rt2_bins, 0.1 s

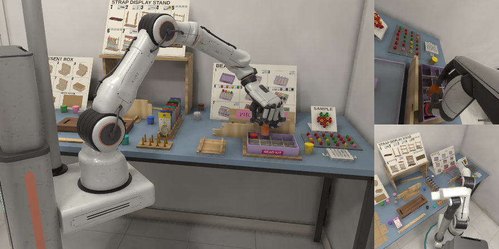R 726 -64 78, 1 1 -100, 29 -96 -1, 13, tips 25 41 155, 25 89 156, 9 63 91, -14 60 82, -31 59 74. Base. Camera -269 -928 543, 54 77 -34, 82 -57 1

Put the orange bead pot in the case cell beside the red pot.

0 128 128 124 129 129 128 255 128 128 128 128 128 128 128 128 128 128 128 128 128 128 128 128 128 128
